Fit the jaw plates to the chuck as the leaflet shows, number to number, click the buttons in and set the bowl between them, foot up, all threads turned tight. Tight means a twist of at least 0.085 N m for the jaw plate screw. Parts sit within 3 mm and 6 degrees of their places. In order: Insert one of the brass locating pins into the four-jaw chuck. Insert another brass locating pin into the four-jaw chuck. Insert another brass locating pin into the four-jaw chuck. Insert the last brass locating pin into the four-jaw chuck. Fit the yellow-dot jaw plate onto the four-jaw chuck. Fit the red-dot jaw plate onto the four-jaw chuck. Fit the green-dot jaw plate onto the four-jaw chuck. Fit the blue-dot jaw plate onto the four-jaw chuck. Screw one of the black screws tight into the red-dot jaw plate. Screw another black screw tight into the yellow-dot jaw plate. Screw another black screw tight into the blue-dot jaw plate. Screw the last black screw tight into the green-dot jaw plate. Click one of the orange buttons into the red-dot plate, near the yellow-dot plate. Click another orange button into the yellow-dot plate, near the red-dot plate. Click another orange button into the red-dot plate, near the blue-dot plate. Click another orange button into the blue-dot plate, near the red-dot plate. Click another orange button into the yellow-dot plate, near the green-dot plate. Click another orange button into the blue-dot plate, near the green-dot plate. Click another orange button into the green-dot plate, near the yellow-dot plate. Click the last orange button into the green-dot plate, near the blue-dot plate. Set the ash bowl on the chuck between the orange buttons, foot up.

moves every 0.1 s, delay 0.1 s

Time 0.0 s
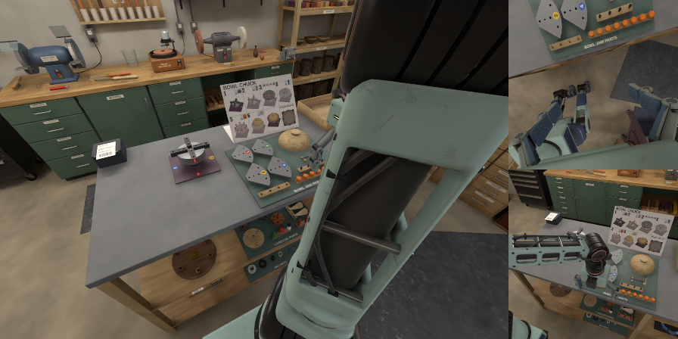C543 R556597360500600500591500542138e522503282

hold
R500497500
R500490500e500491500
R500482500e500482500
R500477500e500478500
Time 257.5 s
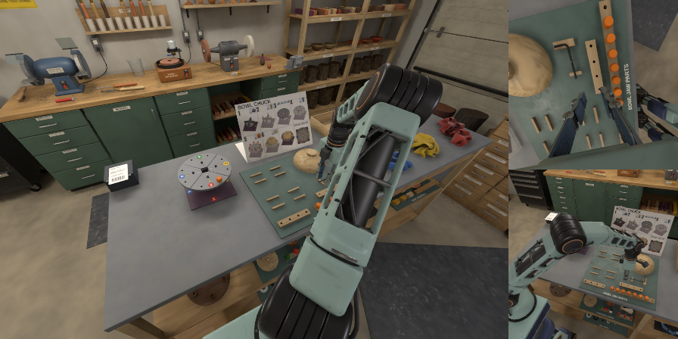C543 R576656401500600500549500413034e554536329

R561511503
R559510503501502499500
R555509503501503499500
R541507503
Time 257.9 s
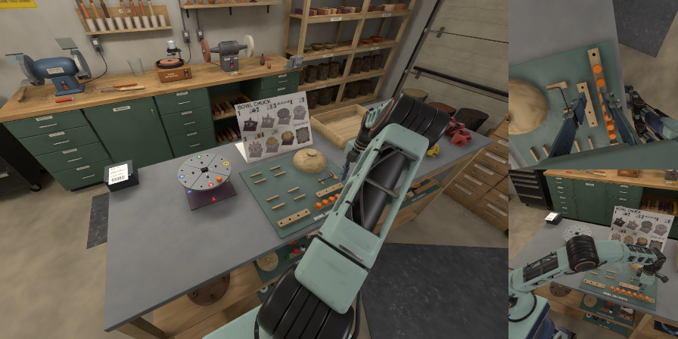C543 R602660402499600500546500411034e566549331

R528505502500501499500
R513502501
hold
hold
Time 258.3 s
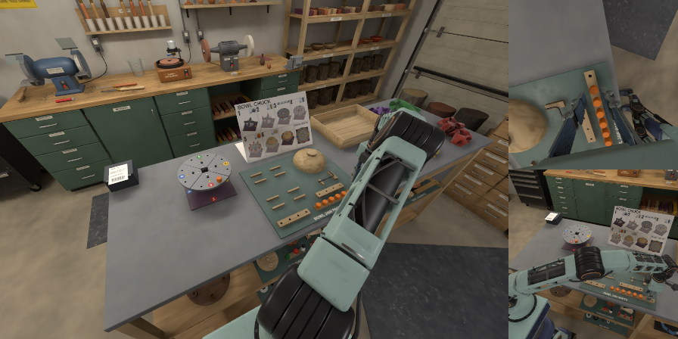C543 R612662402500600500544500410034e571558332

hold
R500500500
hold
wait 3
R500508500
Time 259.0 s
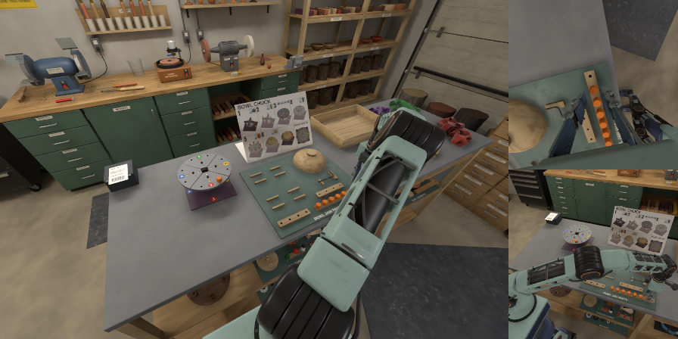C543 R612662402500600500544500410034e571558332

R500516499
R500519500
R500516500
R500510500
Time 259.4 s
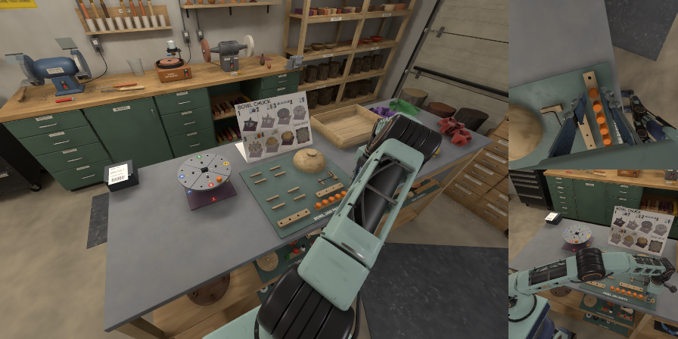C543 R612668402500600500544500410034e571561333

hold
hold
R500500500500500500476
hold
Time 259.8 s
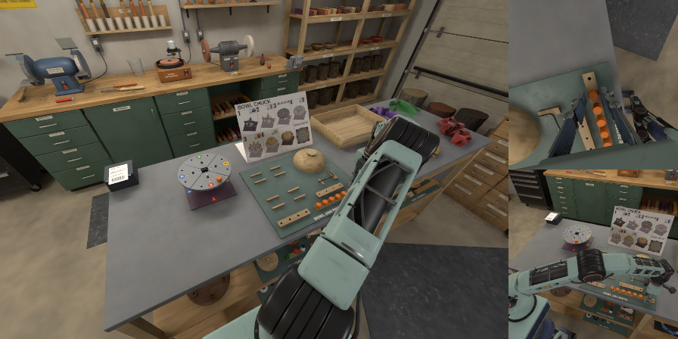C543 R612670402500600500545500410034e571562334

hold
hold
hold
hold
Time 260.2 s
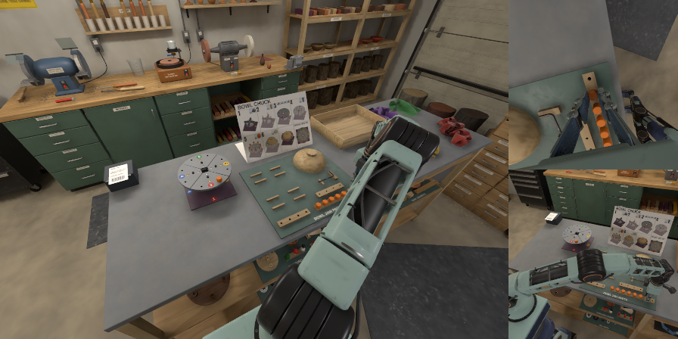C543 R612670402500600500544500410021e571562334

hold
hold
R500488500
R497477500
R480471501e492475493
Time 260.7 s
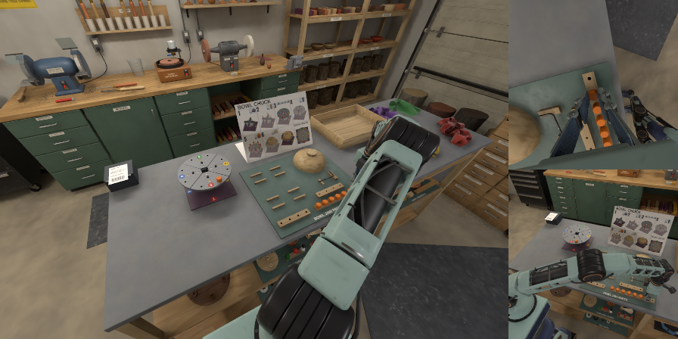C543 R612668402500600500544500410021e571561333

R460474502500499500500
R445479504
R436485505500498501500
R434489505499498501500
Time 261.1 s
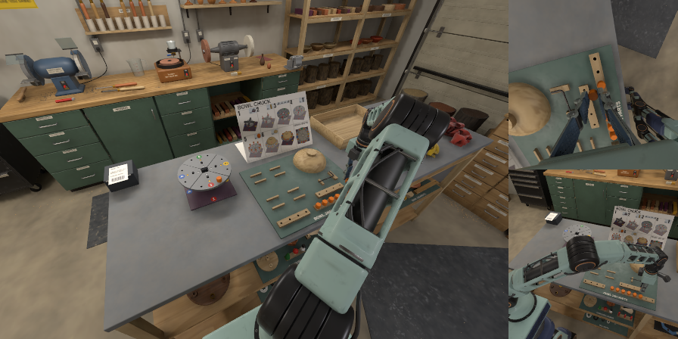C543 R597657404501600501545500411021e564548331

R435489504
R434489504500498500500
R435489504500498500500e474483500
R434488505500498501500
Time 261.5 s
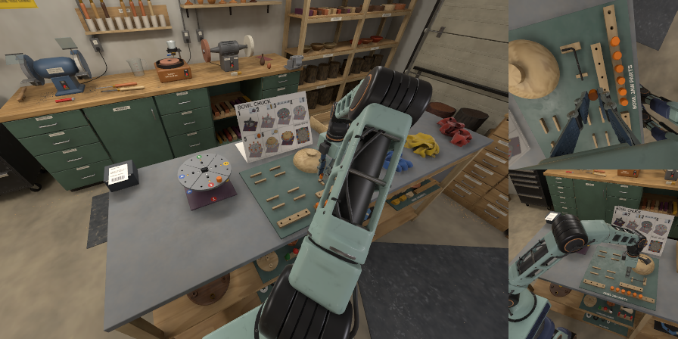C543 R569652406501600500548500412021e551537331

R435489505
R435489504499498501500
R435489504
R434488505500498500500
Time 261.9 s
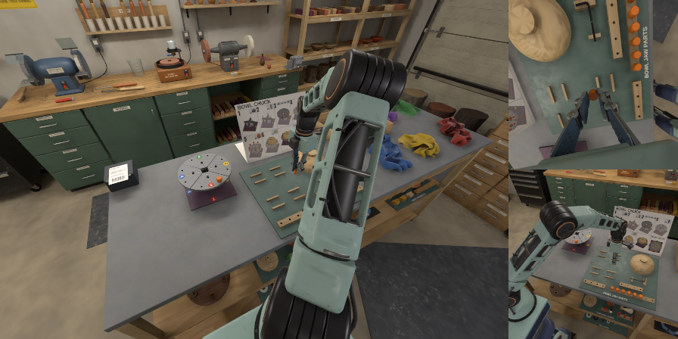C543 R540647408500600500550500413021e538532332

R435489505
R435489505500498501500e475500504
R435488505500498501500e476502505
R436489504e473504505
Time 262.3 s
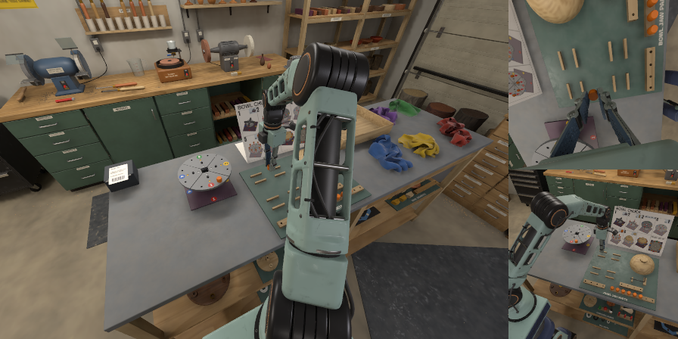C543 R515643410501600500552500414021e525530334

R435489504500499500500e471506506
R437490504500498501500
R441492505
R455495503
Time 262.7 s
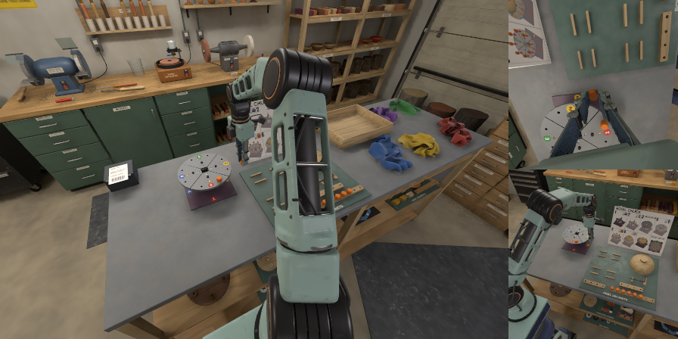C543 R487638412500600500554500416021e513533337

R469497502501499500500
R486499501
hold
hold
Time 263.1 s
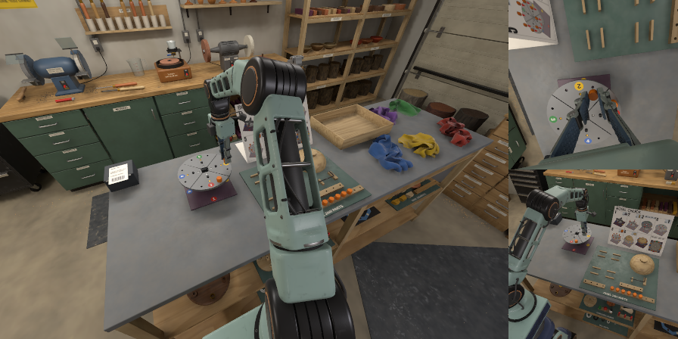C543 R469636413501600500555500417021e505535338

hold
hold
hold
hold
R500508501
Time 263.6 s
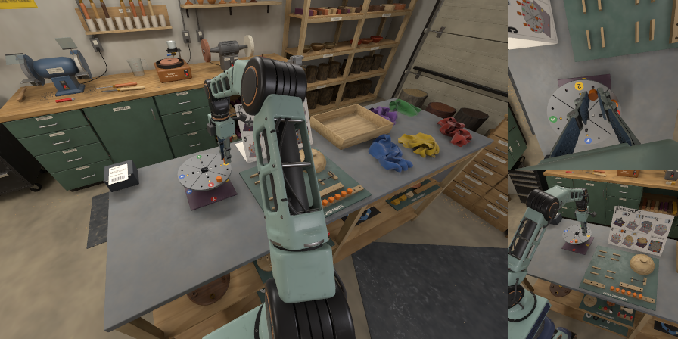C543 R469636413500600501555500417021e505535338

R500517501
R500521501
R500518501
R501514500
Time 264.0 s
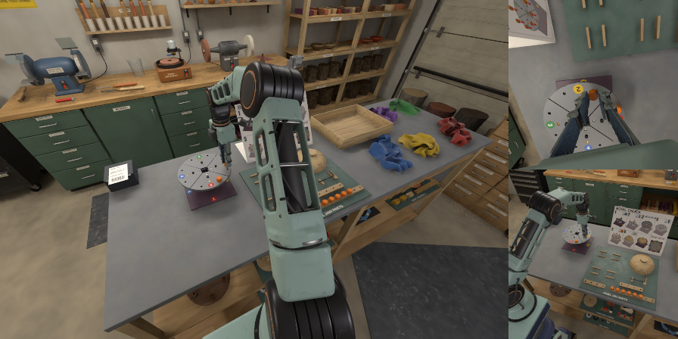C543 R469643414500600500555500417021e505538340

R500511500
R500506500
R500502500
hold
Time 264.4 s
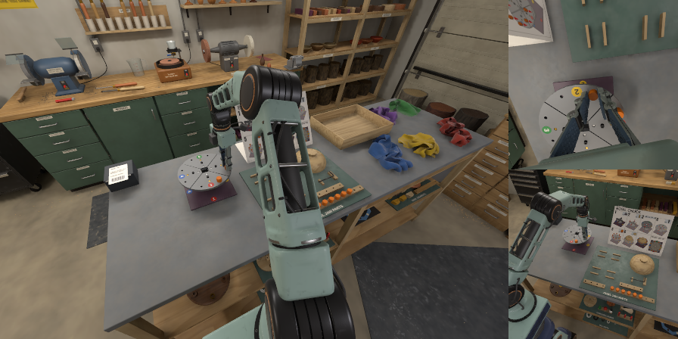C543 R469646414500600501555500417021e504539341

hold
R500505500
R500509500
R500514501
R500517501499500500500
R500517501
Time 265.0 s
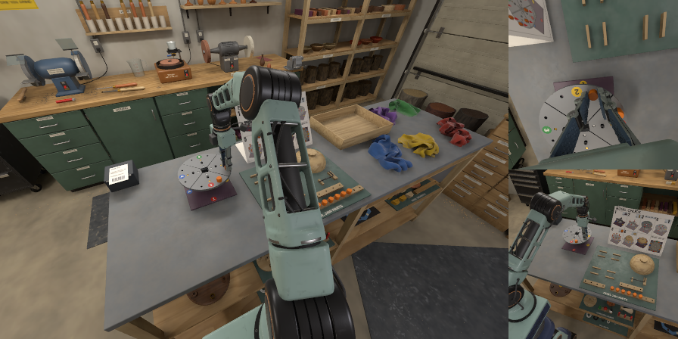C543 R469647415500600501555501417021e504540342

R500516501
R500508500
R500500500
R500498500
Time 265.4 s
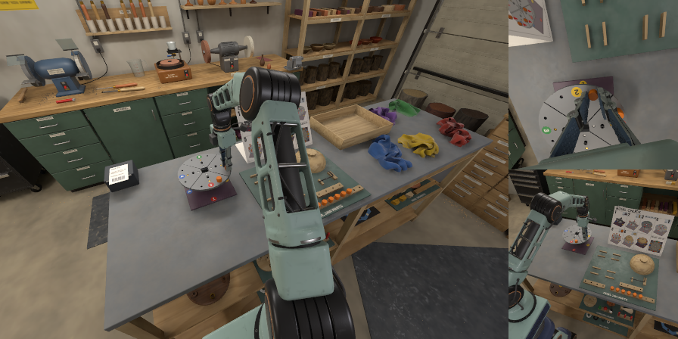C543 R469647415500600501555501417021e504540343

hold
hold
R500498500500500500513
hold
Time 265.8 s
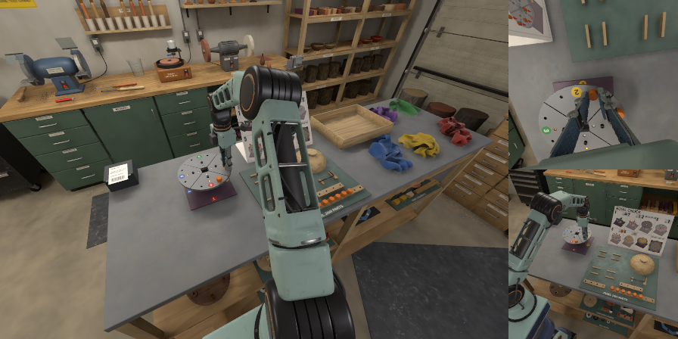C543 R469647414500600500555500417021e504539341

hold
hold
hold
hold
R500490500
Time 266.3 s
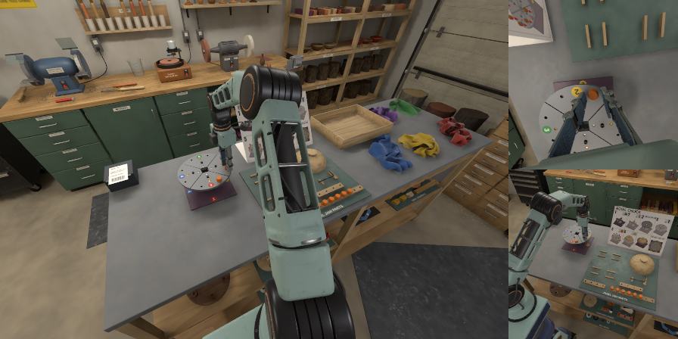C543 R469646414500600500555500417034e504539341

R503480500
R519480498e514488493
R538489496500501500500e524486492
R554500495500502500500
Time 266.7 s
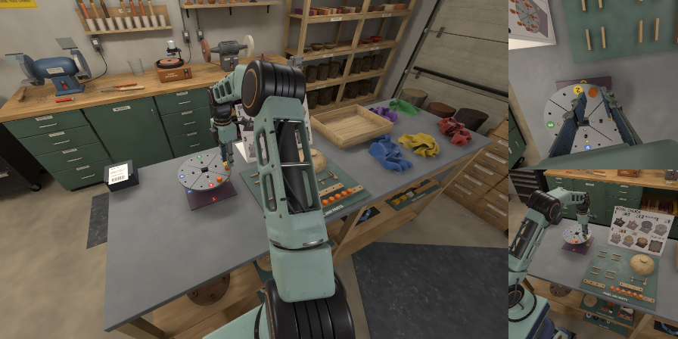C543 R472640414500600500555500417034e507536339

R559508494
R561511493499501500500
R563511494499502500500
R562512494
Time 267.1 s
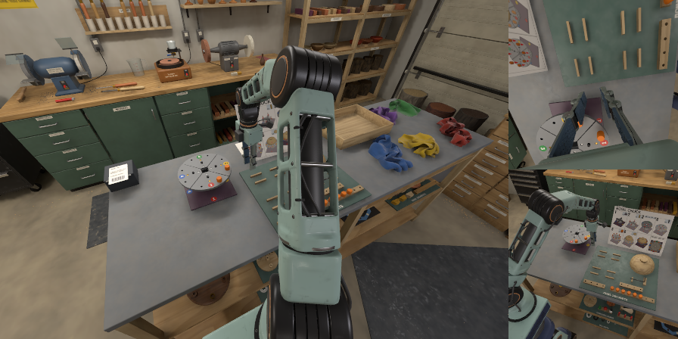C543 R497642411500600500553500415034e519531335

R562512494500502499500e529499495
R561511493
R561511493500502500500
R561512494500502500500
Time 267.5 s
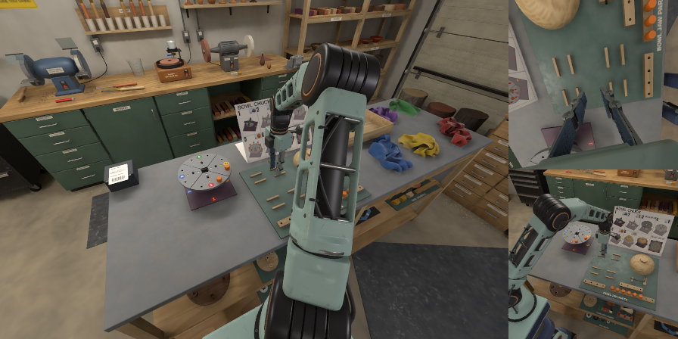C543 R524647408500600500551500414034e532530333

R563512494
R563512494500502500500
R561511494e530512497
R562511494500502499500e530514497
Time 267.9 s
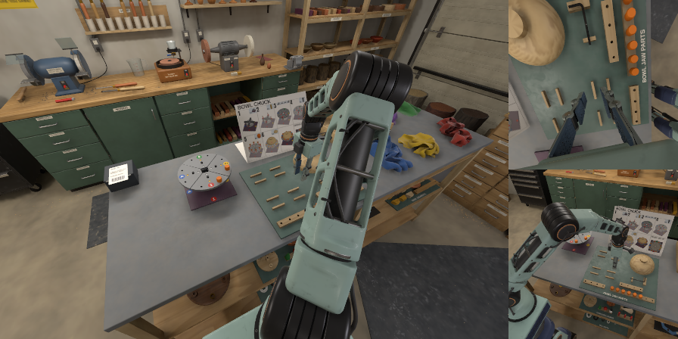C543 R551652405499600500549501413034e543533331

R562511493500502499500e529515497
R562511493
R562511494500502500500
R560511494
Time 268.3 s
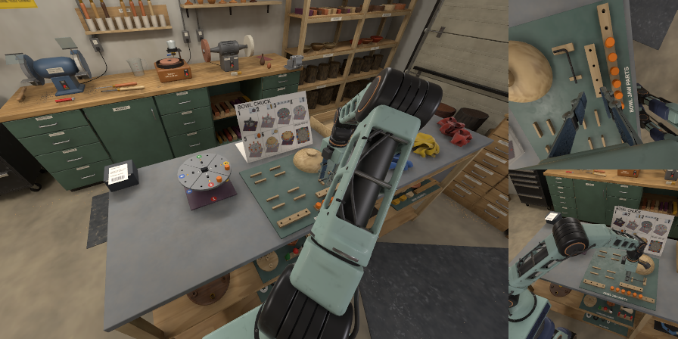C543 R578657402500600500547500412034e557539330

R555511494500502499500
R542508496
R527505497
R513502499
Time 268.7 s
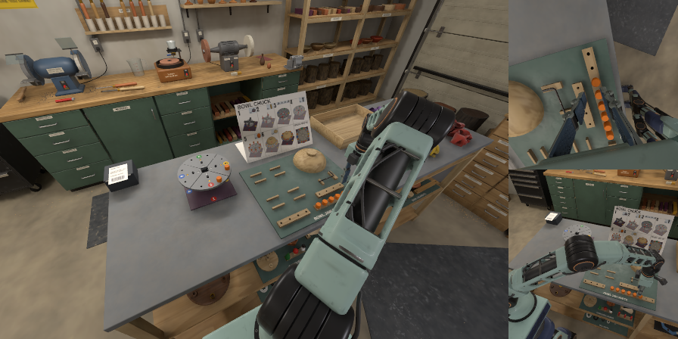C543 R601661399499600500544500410034e566548330

hold
R500500500
hold
hold
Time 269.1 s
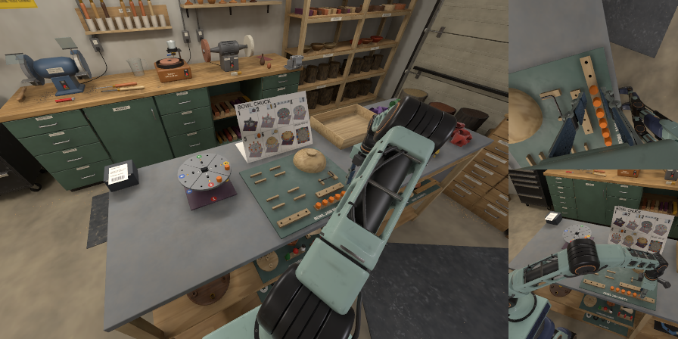C543 R604662399500600500544500410034e568550329

hold
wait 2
R500508500
R500516500
R500520500
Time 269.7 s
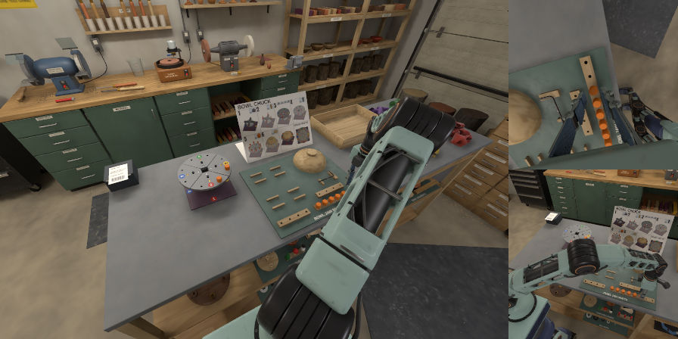C543 R604664398500600500544500410034e568550330

R500516501
R500510500
hold
hold
